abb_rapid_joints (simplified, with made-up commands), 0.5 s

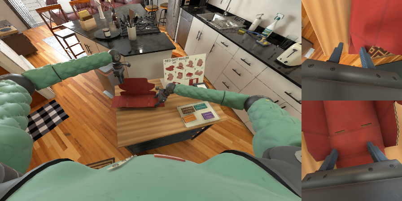R joints 50 45 -82 104 77 -48 -36, 661 -72 18, 2 55 -83, 100 -4 0, 81. L joints 71 44 -83 96 85 -87 -47, 768 208 180, -16 -6 -98, -98 15 15, 46. Torso joints 829. Base. Head -3 54. Camera 133 -2 778, 58 -3 -82, -5 -100 0
T_ROB_R: MoveAbsJ [50.3,44.7,-81.8,104.3,76.7,-48.3,-35.7], v10, fine, tool0;
T_ROB_R: g_MoveTo 80.7;
T_ROB_L: MoveAbsJ [70.7,44.0,-83.4,96.5,84.7,-87.3,-46.6], v10, fine, tool0;
T_ROB_L: g_MoveTo 46.0;
Set_torso [829.2];
Set_base [0.0,0.0,0.0];
Set_head [-2.6,54.4];

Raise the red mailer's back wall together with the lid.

T_ROB_R: MoveAbsJ [50.0,44.3,-82.2,103.8,75.7,-48.3,-34.9], v20, fine, tool0;
T_ROB_R: g_MoveTo 81.0;
T_ROB_L: MoveAbsJ [71.8,35.7,-92.3,88.8,93.3,-104.4,-57.4], v150, fine, tool0;
T_ROB_L: g_MoveTo 94.2;
Set_torso [827.6];
Set_base [-0.1,0.1,0.1];
Set_head [-2.5,54.2];
